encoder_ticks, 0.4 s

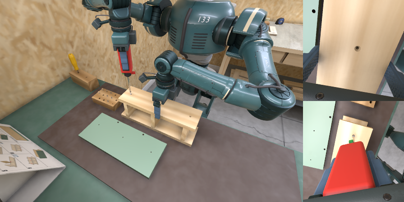R joints 112 31 -90 103 -69 98 125, 407 -95 1149, 0 -1 -100, -78 -62 1, 42. L joints 77 29 -80 114 -98 98 3, 378 66 984, 0 -1 -100, -98 -17 0, 100. Torso joints 435. Base. Camera 733 299 1429, -55 -46 -70, -63 78 -2
3320,2401,1030,3222,1260,3160,3473,42,2929,2374,1140,3341,928,3160,2086,100,435,0,0,2048

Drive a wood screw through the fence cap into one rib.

3306,2404,1020,3230,1249,3145,3476,32,2928,2373,1139,3335,932,3161,2082,86,434,0,0,2048
